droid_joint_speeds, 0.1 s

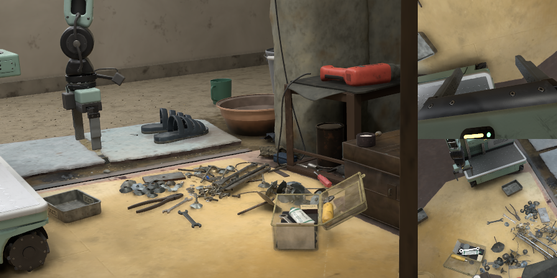R joints 38 41 -5 147 -22 -8 -20, 419 -304 300, 0 0 -100, 0 -100 0, 110. Torso joints 182. Camera -26 -1762 657, 45 86 -24, 88 -47 -6

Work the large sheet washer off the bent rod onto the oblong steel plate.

[-0.10, 0.11, 0.00, -0.06, 0.06, -0.16, 0.04, 0.36, 0.000]
